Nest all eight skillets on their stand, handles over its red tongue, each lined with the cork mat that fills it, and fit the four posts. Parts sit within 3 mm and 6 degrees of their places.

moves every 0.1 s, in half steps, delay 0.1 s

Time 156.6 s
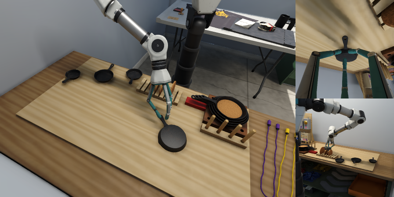C547 R526636350520582447596472492027t500480700i517510699m483510699e449534439

R502500501500496500500
hold
hold
R503496504
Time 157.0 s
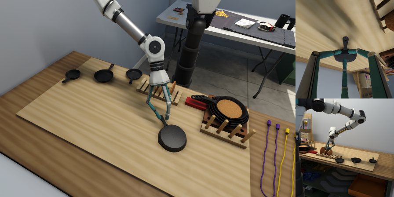C547 R526637350521582447596472494027t500480700i517510699m483510699e448534439

hold
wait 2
R503512502
R506526501
R506536501498502499500e509514489
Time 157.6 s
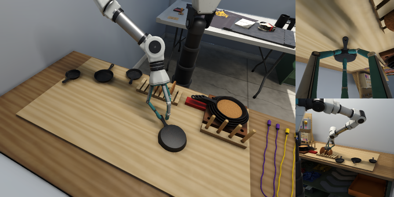C547 R526637350521582447596472494027t500480700i517510699m483510699e449535439

R504538500e509514489
R503532502e507512492
R503526504500500500500e505516498
Re503508499
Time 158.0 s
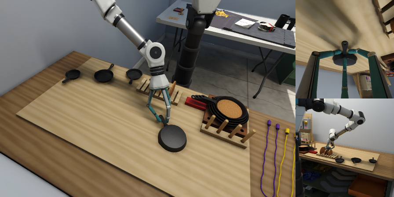C547 R527643350521582446596471494027t500480700i517510699m483510699e450538437

R501506503
hold
hold
hold
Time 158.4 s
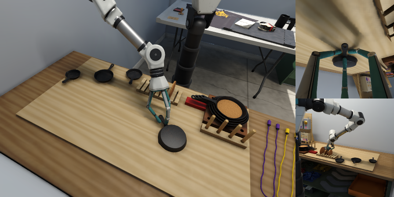C547 R527645350521582446596471494026t500481699i517510699m483510699e451538437

Rt500504500i496498500m504498500
hold
Rt500504500i497498500m504498500
Rt500499501i500499500m501499500
Rt500506498i491494497m509495497
Rt500513495i482489492m517490492
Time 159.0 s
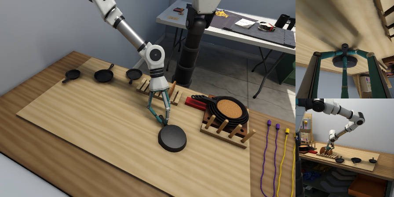C547 R527645350521582446596471494015t500485699i513508699m489506699e451538437

Rt500517493i478486490m521488490
Rt500510496i488489494m506496497
Rt500507498i496488498m494503504
Rt500506499i492489496m495502503
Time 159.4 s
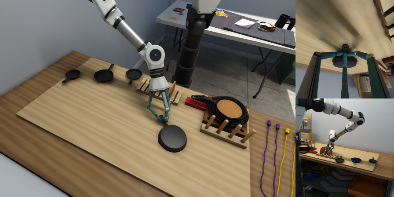C547 R527645350521582446596471494005t500490696i507509697m505498691e451538437

Rt500507498i490489495m499499501
Rt500508497i489488494
Rm500499500
Rt500507498i491489495m498500501
Rt500506498i492490495m497501501
Rt500505499i492490496m496501502
Ri493490496
hold
Rt500504499i494491496m495501502
R502498501t500487504i509500502m480510507
R502492501t500460506i538516505m453526510
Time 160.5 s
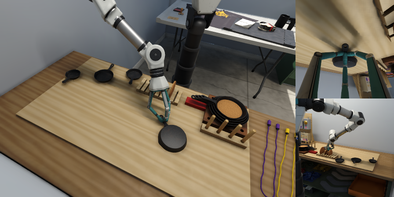C547 R527645350521582446596471494003t500490697i507509698m503499693e451538437

R501484503t500447505i552526504m437536505
R499476502502500501500t500443499i549527499m451528499
R496476503507502504500t500448495i542521495
R496474500513502505500t500459492i532514493
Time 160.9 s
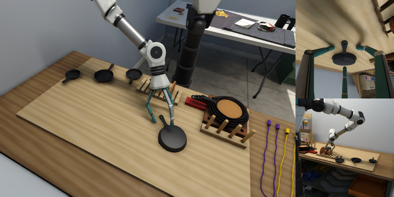C547 R528641350521582446596471494123t500435701i556536701m437537701e450536437

R500466496519500506500t500476494i521508494
R506454490523500508500t500502501i505501499
R511454483526500510500t500515504i491495503
R516462475528498511500t500516504i487494504
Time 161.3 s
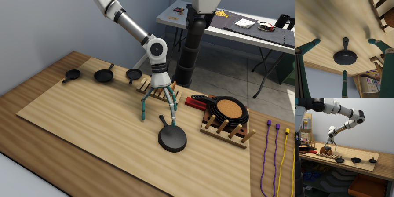C547 R527636349518587455597476491161t500409697i580545696m433539700e451533433

R519474465528498511500i490496503
R521486459528498511500i495498501
R523494455528500511500
R523500454528500511500
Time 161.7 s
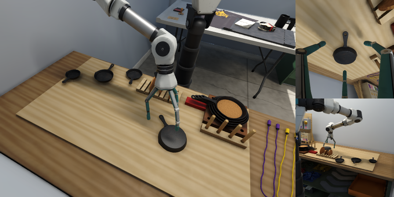C547 R529633343512595471598484488143t500421699i568539700m433539700e457534423

R523502454528500511500
R523504454527500513500
R523504454527500513500
R523504455527500513500e580502426
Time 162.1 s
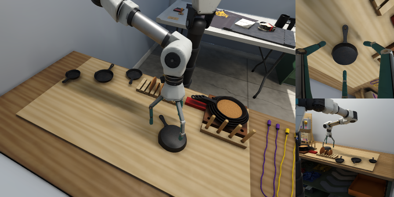C547 R532635337507599485599491486143t500421699i567539700m433539700e468535411

R521504459525500512500
R518502464522500510500
R513500477
hold
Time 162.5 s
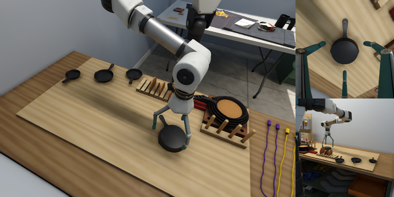C547 R534636331501600499599499485143t500421699i567539700m433539700e480536401

hold
hold
hold
hold
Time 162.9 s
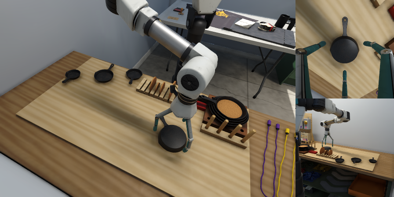C547 R535636330500600500599500485143t500421699i567539700m433539700e481536400

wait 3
R501498503
hold
hold
R501512503
R501526503
R501540503
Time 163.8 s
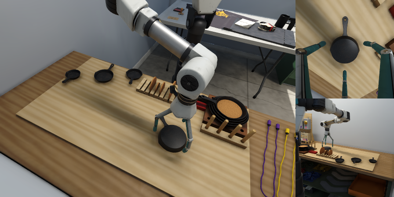C547 R535638330500600500599500485143t500421699i567539700m433539700e481536400

R501546503499500502500
R501542503
R503532504
R501520503
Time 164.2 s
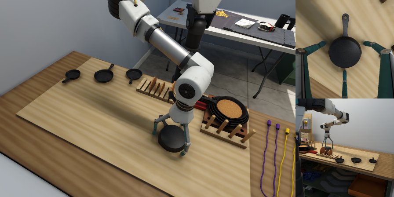C547 R535645330500600500599500485143t500421699i567539700m433539700e483540400

hold
hold
hold
Rt500504500i497498500m502499500
Rt500509500i492496500m507496500
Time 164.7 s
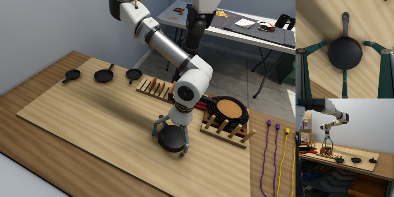C547 R535646330500600500599500485142t500423699i568539699m433539700e483540400

Rt500513500i489494500m510494500
Rt500513500i488494500m511494500
Rt500506500i490494500m510494500
Rt500501500i494497500m505497500
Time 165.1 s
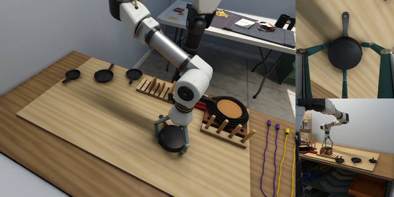C547 R535646330500600500599500485119t500435699i557533699m443533699e483540400

Rt500505501i494496501m505497501
Rt500510500i489493501m510494501
R501498503
R501496503m511494501
Ri489493501
R501492503
R501488503
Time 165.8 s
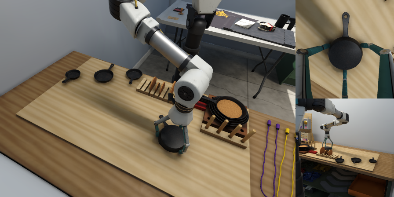C547 R534646330500600500599500485116t500437699i556533699m443533699e483540400

R501484503
R503482504
R503484504
R502486501
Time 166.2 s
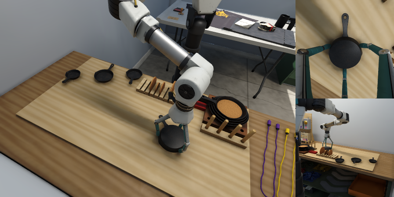C547 R534644330500600500599500485110t500440699i554531700m445531700e483539400

Ri492497500
hold
Ri491497500m508496500
Ri492497500m507497500
R503498504t500501501i495499500m505499500
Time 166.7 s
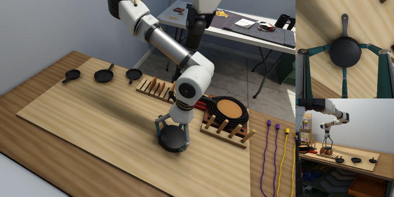C547 R535643330500600500599500485109t500441700i553531700m446531700e483539400

Rt500500501i497500500m503500500
Rt500499500i498500500m502500500
Rt500502500i496499500m505498500
Rt500506500i492496500m509496500
Ri491496500
Rt500508500i489495500m511495500
Rt500505500i491496500m509496500
Rt500503500i494497500m506497500
Rt500494502i503502502m497502502
Rt500478502i517510502m486508502
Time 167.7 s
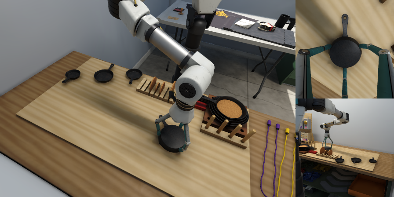C547 R535643330500600500599500485114t500438701i555532701m444532701e483539400

Rt500471501i524514501m481511501
Rt500472498i518510499m477513498
R501496503i514508498m483509498
Rt500493498
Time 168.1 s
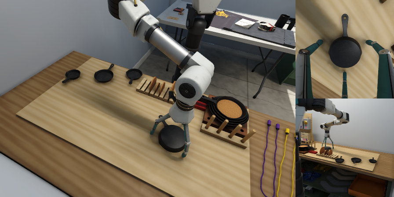C547 R535643330500600500599500485172t500406700i578546701m419547700e483539400

hold
Rt500499500
R501490503498500499500t500506500i495497500m505497500
R500480504495500497500t500512500i490494500m510495500
R500470509489500496500t500512500i491494500m509495500
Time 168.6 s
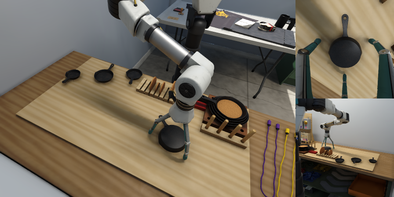C547 R534643330500600499599500485171t500408700i579546700m420546700e482539401

R497464514485500494500t500512500i491494499m509495499
R494466524483500493500t500512500i491494499m509495499
R490472531483500493500t500512500i490494500m509495500
R489482537483500493500t500512500i489494500m511494500
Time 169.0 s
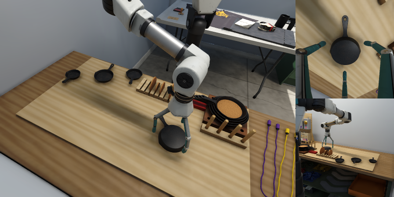C547 R533637332503599490599495486135t500428699i564537699m435538699e474537406

R487490541483500493500t500512500i489494500m511494500e447488546
R486498542485500494500t500512500i489494500m510494500
R487504543485500494500t500512500i489494500m511494500
R487506543483500493500t500512500i489494500m511494500
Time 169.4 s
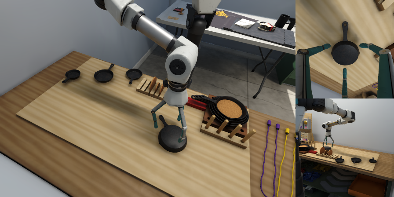C547 R532636337506598482599491486107t500442700i552530699m447531699e466535413

R487506543483500493500t500512500i489494500m510494500
R485506544483500493500t500512493i489494497m510494500
R485506544483500493500t500512482i490494487m510494492
R486506542483500493500t500512472i490494477m510494483
